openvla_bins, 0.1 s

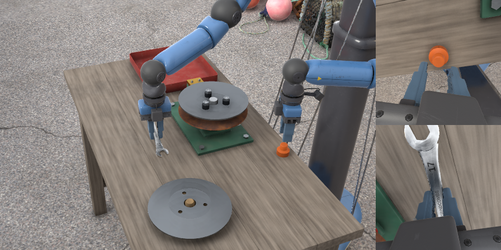R -102 27 1561, 0 81 58, -97 14 -19, 17. L 307 27 1528, 0 81 58, -3 -58 81, 35. Base. Camera 994, 1 -81 -58

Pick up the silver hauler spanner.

128 122 124 128 128 128 0 128 122 124 128 128 128 95 128 128 128
